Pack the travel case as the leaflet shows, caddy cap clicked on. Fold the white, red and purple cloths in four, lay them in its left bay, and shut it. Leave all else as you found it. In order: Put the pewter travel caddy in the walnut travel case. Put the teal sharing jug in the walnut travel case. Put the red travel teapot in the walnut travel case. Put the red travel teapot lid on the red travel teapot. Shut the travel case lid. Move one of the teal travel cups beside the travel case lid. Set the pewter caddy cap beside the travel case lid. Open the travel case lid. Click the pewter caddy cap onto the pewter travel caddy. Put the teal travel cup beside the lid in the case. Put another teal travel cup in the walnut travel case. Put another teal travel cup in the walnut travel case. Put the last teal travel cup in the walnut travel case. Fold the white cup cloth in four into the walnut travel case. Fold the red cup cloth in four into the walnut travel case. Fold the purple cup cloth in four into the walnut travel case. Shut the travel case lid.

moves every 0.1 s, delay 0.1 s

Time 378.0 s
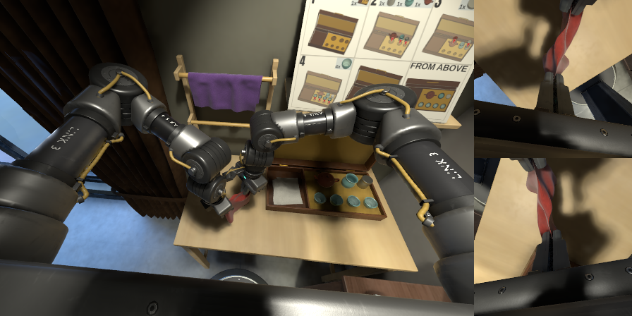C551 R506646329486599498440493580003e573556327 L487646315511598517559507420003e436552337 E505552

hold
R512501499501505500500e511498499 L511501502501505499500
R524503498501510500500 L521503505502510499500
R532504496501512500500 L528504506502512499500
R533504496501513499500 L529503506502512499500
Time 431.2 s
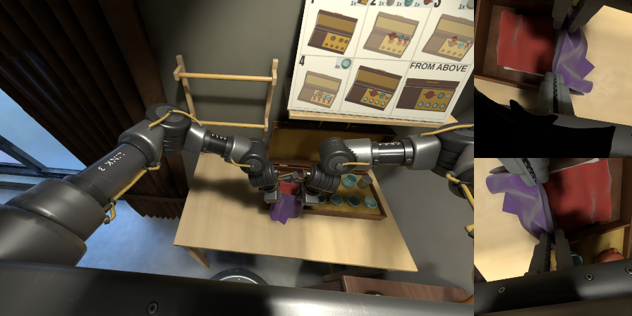C551 R561661332500598521509479597009e616566310 L542660334542590515491520403003e456572331 E505552

R502510517502500500500 L501509517502500499500
R502510516502500500500 L502509516502501499500
R501509516502500500500 L502509517502501499500
R501509516502500500500 L502510516502500499500e504503498
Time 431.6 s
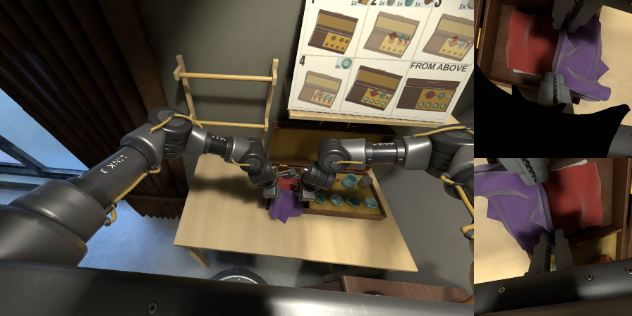C551 R562665339500597524509476597009e615568311 L542664341543589517491523403003e456574331 E505552

R501509516502500500500 L501509515502500499500
R502505510 L501505510
R501502503501500500500
hold
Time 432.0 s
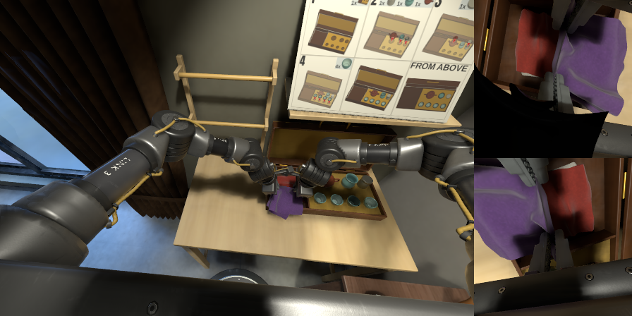C551 R563668345500597526509474596009e614570311 L543668346544588519491525404003e458576330 E505552

hold
hold
hold
hold
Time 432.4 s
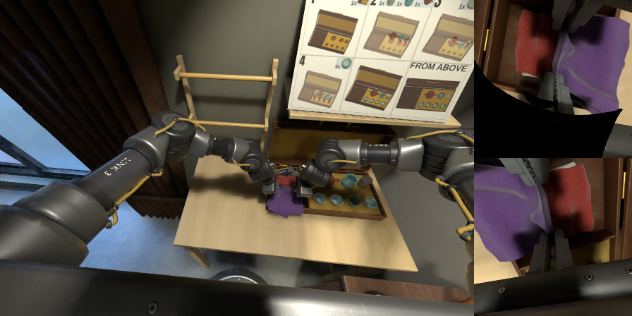C551 R563668345500596526509474596009e614570311 L543668347544588519491525404003e458576330 E505552

R500492496499500500500 L500492496500499501500
R501485492 L500485492499499502500
R501481489499500501500 L501481489499499503500
R501481489498500501500 L501481489499500503500
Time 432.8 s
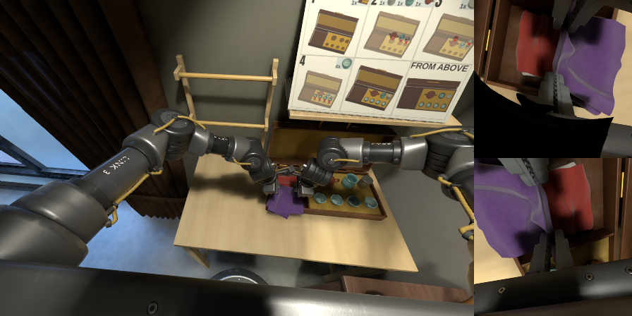C551 R563665343500597526509474596009e615569310 L543665345543588519491525404003e458574330 E505552

R501481490498500501500 L501481490499500503500
R502483490498499501500 L501482490498500503500
R502484487497499501500 L501484487497499503500
R502485484497500501500 L501485485497499502500
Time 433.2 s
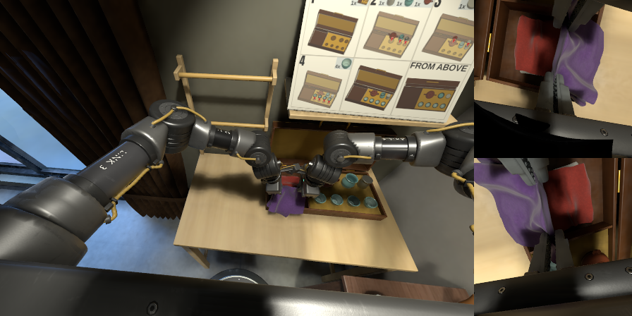C551 R563658339498597524509476597009e618564309 L543657341539590517491523403003e460568331 E505552

R502485483497500501500e505486498 L502485483497500502500
R502486484497500501500e505486498 L502485483497500503500
R502486484496500501500e505489497 L502486483497500503500
R502487484496500501500 L502487484497500503500
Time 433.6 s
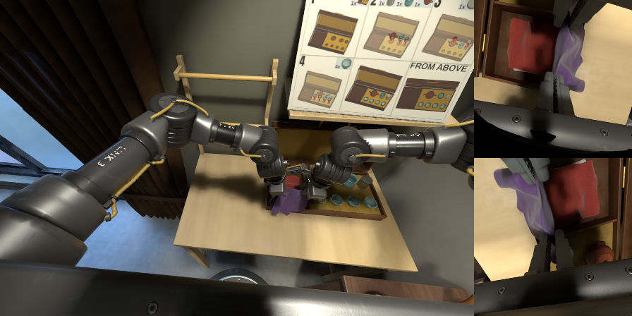C551 R564652333497598520509481598009e621559308 L544651334536592514491518402003e462564332 E505552

R502491484497500501500 L502491485497500503500
R501497485497500501500 L501496484497500503500
R501500485497500501500 L500500485498499502500e507497498
R501500485497500500500 L500501486498499502500
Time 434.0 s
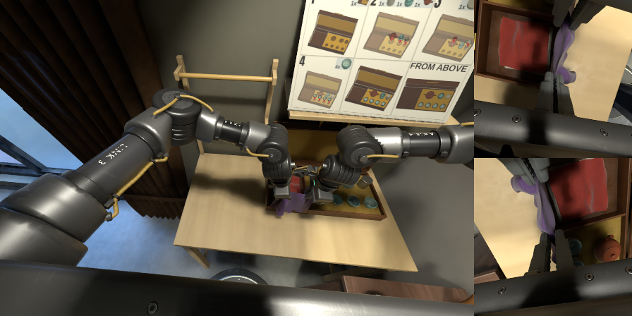C551 R565648326495599516510485598009e623557307 L545648328533594510490514401003e466562331 E505552

R501500485498499500500 L501500486498500502500
R501500485498500501500 L501499485498500502500
R501500485497500501500 L500499485498500502500
R501499486497500501500 L501500486498500502500
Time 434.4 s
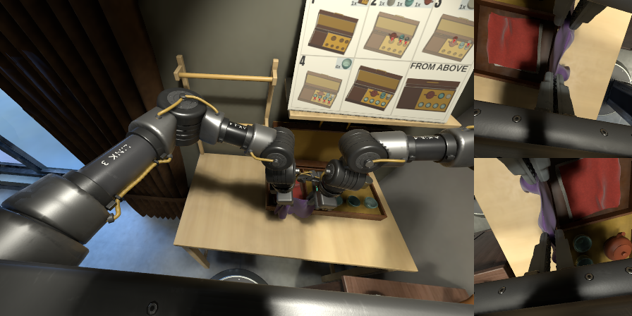C551 R566648320494599512509488599009e625557305 L545648322530595508491511401003e469561330 E505552

L501500491
R500500497 L500500496499500501500
L499500500
hold
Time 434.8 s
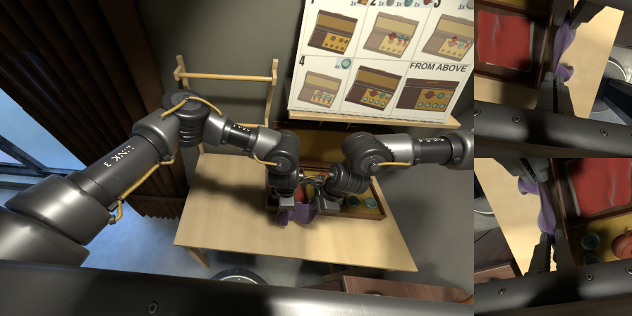C551 R566648317493599510509491599009e626557304 L546648318528596506491509401003e470561329 E505552

hold
hold
hold
hold
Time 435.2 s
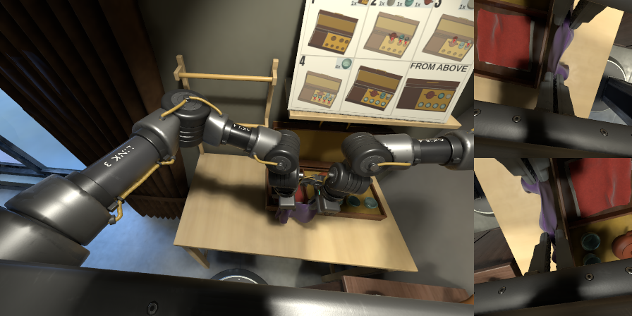C551 R566648316493599510509491599009e626557304 L546648318528596505491508401003e471561329 E505552

hold
hold
hold
hold
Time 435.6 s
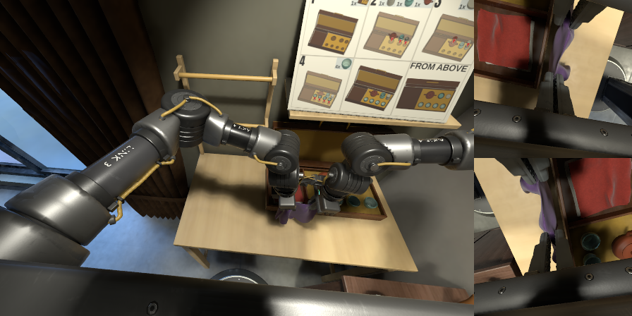C551 R566648317493599510509491599009e626557304 L546648318528596506491508401003e470561329 E505552

hold
hold
hold
hold
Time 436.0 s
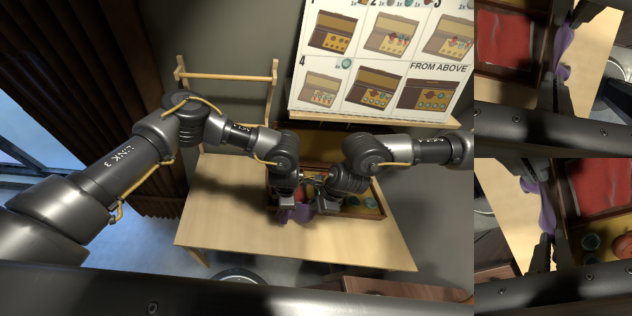C551 R566648317493599510509491599009e626557304 L546648318528596506491508401003e470561329 E505552

hold
hold
hold
R500504503 L499504503500500499500
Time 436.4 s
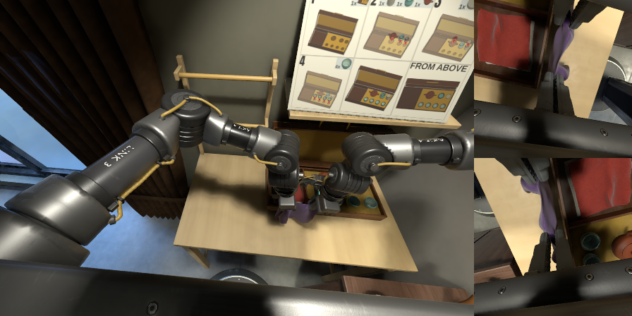C551 R566648317493599510509491599009e626557304 L546648318528596506491508401003e470561329 E505552

R499508506501500499500 L498508505501500498500
R498511507501500498500 L497511507501500497500
R498510508501500498500 L498510508501501497500
R499507510502500499500 L499507511502501497500
